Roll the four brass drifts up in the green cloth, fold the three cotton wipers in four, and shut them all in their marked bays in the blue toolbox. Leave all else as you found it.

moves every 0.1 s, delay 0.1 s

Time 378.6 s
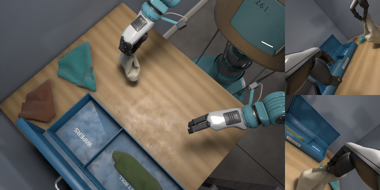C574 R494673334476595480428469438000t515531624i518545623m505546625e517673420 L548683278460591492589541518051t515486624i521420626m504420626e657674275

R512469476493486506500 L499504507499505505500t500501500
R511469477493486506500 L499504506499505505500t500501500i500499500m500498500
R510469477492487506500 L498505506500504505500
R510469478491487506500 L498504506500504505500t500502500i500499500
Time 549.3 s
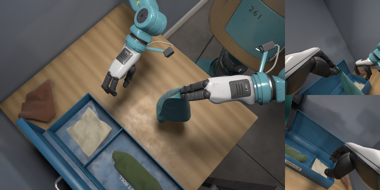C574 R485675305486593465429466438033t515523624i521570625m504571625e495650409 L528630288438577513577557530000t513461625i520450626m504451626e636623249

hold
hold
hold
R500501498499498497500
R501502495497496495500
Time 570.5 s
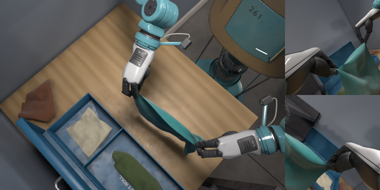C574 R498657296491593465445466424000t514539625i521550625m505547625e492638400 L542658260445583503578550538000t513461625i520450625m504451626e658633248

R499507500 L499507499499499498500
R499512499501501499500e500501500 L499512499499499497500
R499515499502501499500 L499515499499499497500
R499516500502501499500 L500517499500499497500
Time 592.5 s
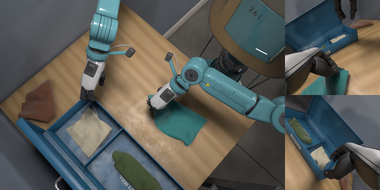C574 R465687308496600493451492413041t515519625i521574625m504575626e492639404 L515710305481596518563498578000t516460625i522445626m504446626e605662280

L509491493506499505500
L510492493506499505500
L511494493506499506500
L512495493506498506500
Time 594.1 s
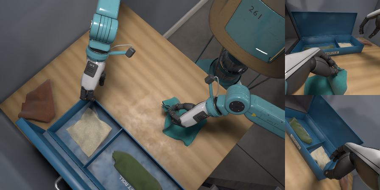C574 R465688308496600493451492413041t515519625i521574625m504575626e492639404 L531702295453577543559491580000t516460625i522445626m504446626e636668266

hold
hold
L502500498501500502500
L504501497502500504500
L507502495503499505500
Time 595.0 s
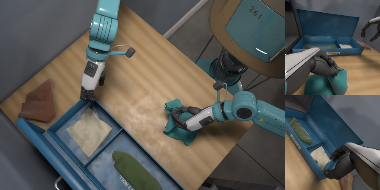C574 R465688308496600493451492413041t515519625i521574625m504575626e492639404 L535703292444568548558491581000t516460625i522445626m504446626e646671265

L510505494505498507500e521505504
L510506493505498507500
L510506494505499507500
L510507493505499507500
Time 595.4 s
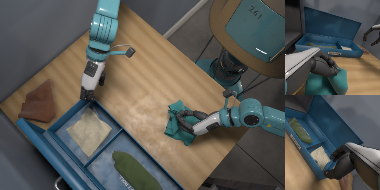C574 R465687308496600493451492413041t515519625i521574625m504575626e492639404 L539705290437558551557491581000t516460625i522445626m504446626e655673267

L510508494504499507500
L509508494504499508500
L509508494504498507500
L509509494504498507500
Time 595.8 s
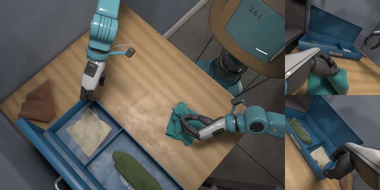C574 R465688308496600493451492413041t515519625i521574625m504575626e492639404 L542708287430548554557492582000t516460625i522445626m504446626e662676271

L508510495504499507500
L507511496504499506500
L507511495503499506500
L506510496503499505500
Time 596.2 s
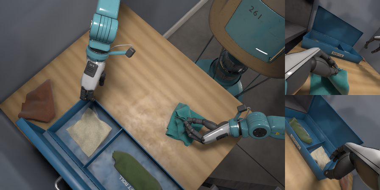C574 R465688308496600493451492413041t515519625i521574625m504575626e492639404 L546711285425538555556493582000t516460625i522445626m504447626e667680277

L506508497503499505500
L504506497
L503505498501499502500
hold
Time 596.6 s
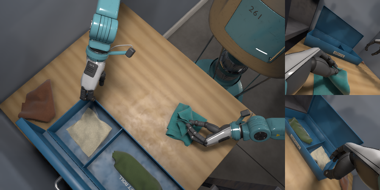C574 R465687308496600493451492413041t515519625i521574625m504575626e492639404 L548714284423532555556493583000t516460625i522445626m504447626e668682281

hold
L500500500
hold
Lt501482493
L500500499t501487495i499509496m500504497
Lt500495498i499504498m500501499
L500500498t499506499i499495499m500493499
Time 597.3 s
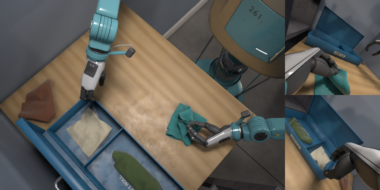C574 R465688308496600493451492413041t515519625i521574625m504575626e492639404 L548715283422531555556493583000t516460625i522444626m504446626e669682281

L501500497t499502500i499500500m500498500
L502500497t500508500i499495500m500493500
L502500498500501499500t500504500i500498500m500498500
L502500498t500508500i500493500m500493500
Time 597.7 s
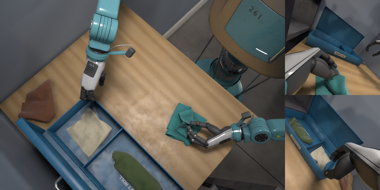C574 R465687308496600493451492413041t515519625i521574625m504575626e492639404 L549715282423531555556493583010t515466625i521441625m504440625e669681280

L503499497499500499500t500501500i500499500m500499500
L503499497499500498500t500506500i500494500m500494500
L504499496499500498500t500501500i500498500m500499500
L505498495498501497500t500507500i500493500m500493500
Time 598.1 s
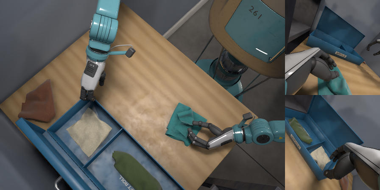C574 R465687308496600493451492413041t515519625i521574625m504575626e492639404 L550715281423534555556493583020t515471625i521436625m504436625e670680278

L507497494497501497500t500501500i500499500m500499500
L509495492495502496500t500507500i500494500m500494500
L510493492493503495500t500501500i500499500m500499500
L511492491492503493500t500507500i500493500m500493500
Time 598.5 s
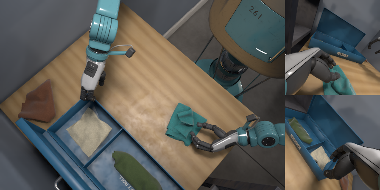C574 R465687308496600493451492413041t515519625i521574625m504575626e492639404 L554713278427542554558495581029t515475625i521431626m504431625e672674272

L511491492492503493500t500501500i500499500m500499500
L511490492492504493500t500506500i500494500m500494500
L511490492491504493500
L512489492490504493500e503471481
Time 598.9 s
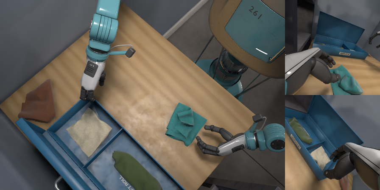C574 R465688308496600493451492413041t515519625i521574625m504575626e492639404 L559709274435556551561499579039t515480625i521426626m504426625e674663264

L513488494489505492500
L514485494487507492500
L515484495486508491500
L515483496485508491500
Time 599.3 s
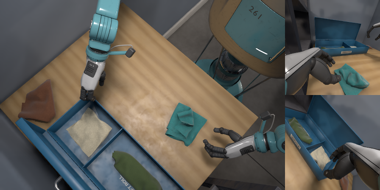C574 R465688308496600493451492413041t515519625i521574625m504575626e492639404 L565704271447572544568506573042t515481625i521425626m504425625e676650257

L515483497485508492500
L514484497487507493500
L512486497489506494500
L508490499491505496500
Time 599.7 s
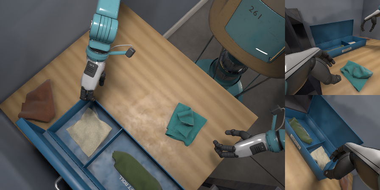C574 R465688308496600493451492413041t515519625i521574625m504575626e492639404 L571698269459585534576512564042t515481625i521425626m504425625e679641254

L505494500494503498500
L503497500497501499500
L501499499
hold
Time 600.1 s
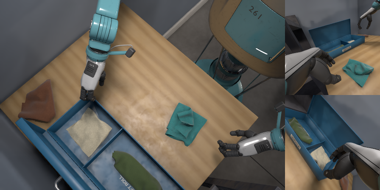C574 R465688308496600493451492413041t515519625i521574625m504575626e492639404 L573696269461587529578514561042t515481625i521425626m504425625e680639254

hold
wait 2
R506501499500496500500
R514502498500493500500t500501500m500499500
R522504496501489500500i500499500
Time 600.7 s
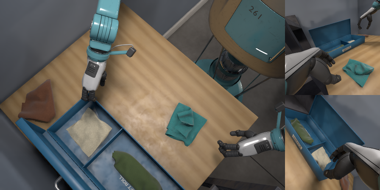C574 R468688307497600493456492411041t515519625i521574625m504575626e492639404 L573696269461587530578514561042t515481625i521425626m504425625e680639254

R528505495501485500500t500503500i500498500m500497500
R531506494501484499500t500504500m500499500
R530507495501484499500t500502500i500498500m500498500
R529507495501484500500t500503500i500498500
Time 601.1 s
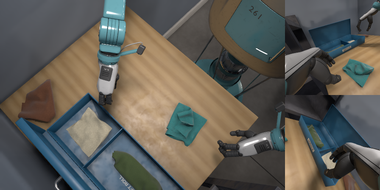C574 R480690305498600494477494403035t515522625i521572625m504573626e492640404 L573696269461587530578514561042t515481625i521425626m504425625e680639254

R529507495501484500500t500507498i500495499m500497499
R528507494501484500500t500502500i500499500m500499500
R527507494501483500500t500505499i500497499m500498499
R526508494501483500500t500497501i500501501m500500501
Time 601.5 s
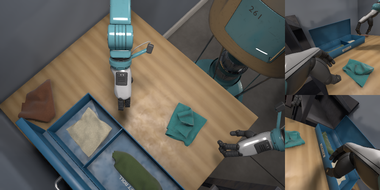C574 R492693303499600495501495400029t515526624i521570625m504571625e493642401 L573696269461587530578514561042t515481625i521425626m504425625e680639254

R524509495501484499500m500499500
R524509495501484499500
R523508495501484500500
R522508494501484500500
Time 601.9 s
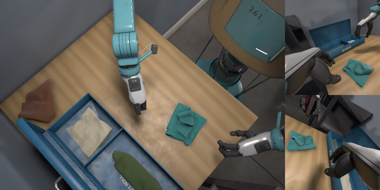C574 R503697301500600496525496403031t515524625i521570626m504570625e494644396 L573696269461587530578514561042t515481625i521425626m504425625e680639254

R521507494500484500500e503502487
R520507495500484500500
R520506495500484500500
R519508495501484500500
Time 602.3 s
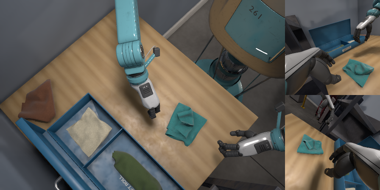C574 R512700298501600497547497412031t515524625i521570626m504570625e496646391 L573696269461587530578514561042t515481625i521425626m504425625e680639254

R519507495501484500500
R519508495500484500500
R519509495500484500500
R519510495500484500500
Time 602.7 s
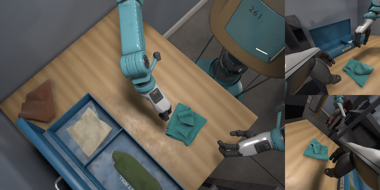C574 R520704296501600498567497426031t515524625i521570626m504570625e498649384 L573696269461587530578514561042t515481625i521425626m504425625e680639254

R518511495500484501500
R518515494500484501500
R518519494501485500500
R513525496501490500500
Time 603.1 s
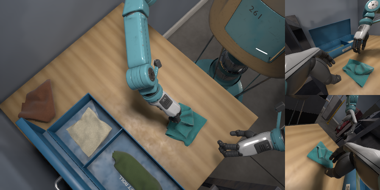C574 R527710294501600499582498443031t515524625i521570626m504570625e503652376 L573696269461587529578514561042t515481625i521425626m504425625e680639254

R507529497500495500500
R503528498
R501524499e507508495
R500519499500500501500
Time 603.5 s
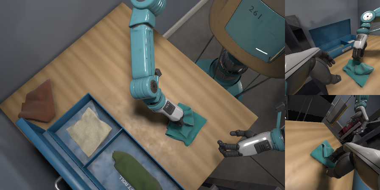C574 R529721293502600499585498447031t515524625i521570626m504570625e508657372 L573696269461587530578514561042t515481625i521425626m504425625e680639254

R500513500
R500507500
hold
hold
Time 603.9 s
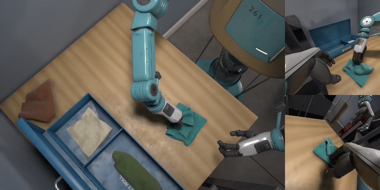C574 R529725293501600499585499447031t515524625i521570626m504570625e509658371 L573696269461587530578514561042t515481625i521425626m504425625e680639254

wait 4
R500499500
hold
hold
hold
R500501500
R500502500
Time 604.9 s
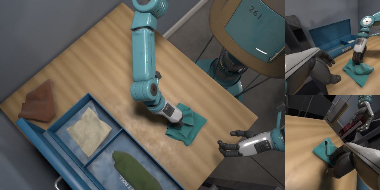C574 R529725293501600499585499447031t515524625i521570626m504570625e509658371 L573696269461587530578514561042t515481625i521425626m504425625e680639254

R500503500
R500504500
hold
R500502500
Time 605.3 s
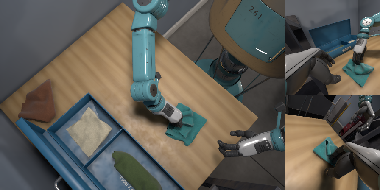C574 R529726293501600499585498447031t515524625i521570626m504569625e510659371 L573696269461587530578514561042t515481625i521425626m504425625e680639254

Rt500506500i500493500m500496501
hold
Ri500493500m500496501
Rt500505500i500493499m500495500
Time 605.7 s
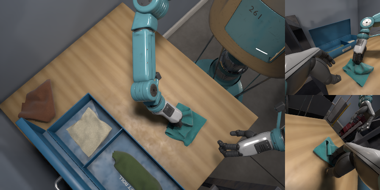C574 R530726293501600499585498447022t515528625i521565626m504565625e510659371 L573696269461587530578514561042t515481625i521425626m504425625e680639254

Rt500504500i500493500m500495500
Rt500505500i500493500m500495500
Rt500505500i500494500m500495500
Rt500505500i500492499m500495500
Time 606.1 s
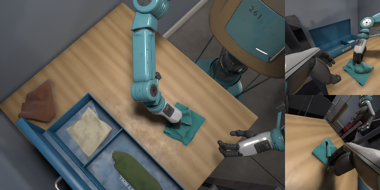C574 R530726293501600499585498447011t516533625i521558626m504560625e510659371 L573696269461587530578514561042t515481625i521425626m504425625e680639254

Rt500505500i500492499m500495500
Rt500505500i500493499m500495500
R500502500t499505500i500494499m500495500
R500503500t499506500i499495499m500495500
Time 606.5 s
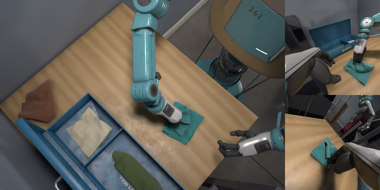C574 R530726293501600499585498447000t516539625i522551626m504554625e510659371 L573696269461587530578514561042t515481625i521425626m504425625e680639254

Rt500507499m500495500
R499503501t500508499m500496500
Rt501505498m500501500
Rt501508497i499495498m500500499
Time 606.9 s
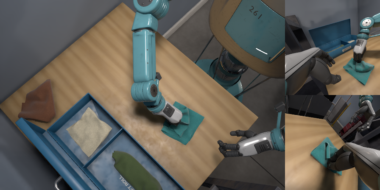C574 R530726293501600499585498447000t514541626i521549625m504548625e510659371 L573696269461587530578514561042t515481625i521425626m504425625e680639254

Rt502512496i499492497m500498499
Rt502512496
hold
R499503500m500498499
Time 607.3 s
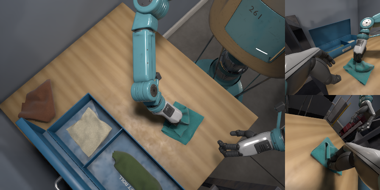C574 R530726293501600499585498447000t513542625i521549625m504548625e510659371 L573696269461587530578514561042t515481625i521425626m504425625e680639254

hold
R499503501
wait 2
R499501500t503515495i499491496m500497499
R499501501t504517493i499489495m500497498
R499500501
R499498501
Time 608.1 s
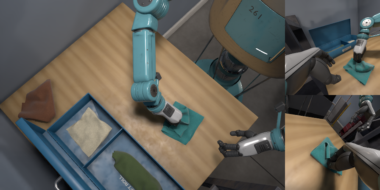C574 R529726293501600499585499447000t514544624i523547625m504549624e510659371 L573696269461587530578514561042t515481625i521425626m504425625e680639254

R500494500i497490496
R500492500t503515494
R500490500
R500490500
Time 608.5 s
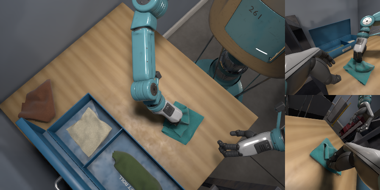C574 R529723293501600499585499447000t514545624i523547625m504549624e509658372 L573696269461587530578514561042t515481625i521425626m504425625e680639254

R500490499500500499500
R500489499
R501486500499500498500t502502500i498501500m501500500
R501482500499500497500t502500500i498502500
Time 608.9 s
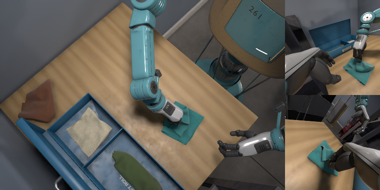C574 R530718293502600498585497447000t514544624i523548625m504549625e507656373 L573696269461587530578514561042t515481625i521425626m504425625e680639254

R501480500499500497500t502500500i498502500m500501500
R500480499499500497500t501502499
R500481500499500497500t501504498i500498499m500499500
R500480500498501498500m500499500
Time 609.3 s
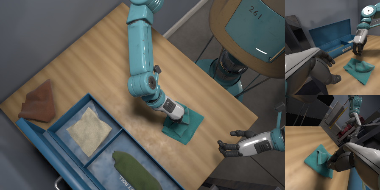C574 R530710293507600497585492447000t514543624i522551625m504551625e505654374 L573696269461587530578514561042t515481625i521425626m504425625e680639254

R499480500498501498500
R498480500499502497500e493491505
R498480500499503497500
R498481500498503498500
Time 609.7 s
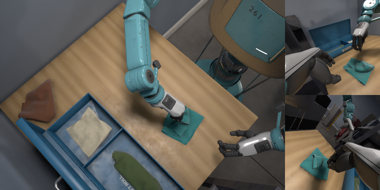C574 R530701292510599494583488445000t514543624i522550625m504550625e502651376 L573696269461587530578514561042t515481625i521425626m504425625e680639254

R498480500498504498500t501503499
R498481500499504497500
R497483500499504497500
R497485500499504498500
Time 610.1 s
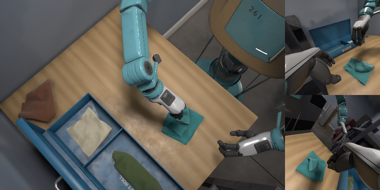C574 R529693292513599491579484440000t514543624i522550625m504550625e500649379 L573696269461587530578514561042t515481625i521425626m504425625e680639254

R498488500499503499500i500499500
R498492500499502499500
R499496500
hold
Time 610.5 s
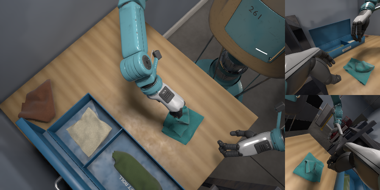C574 R528689292514598489576482438000t514543624i523551626m504550625e499648381 L573696269461587530578514561042t515481625i521425626m504425625e680639254

hold
R500505500501498501500
R500511500501497502500t501501499i500500499m501500500
R500518500502496503500t500493500i501506500m500506500
R499523500503494504500t500495500i501505500m500504500
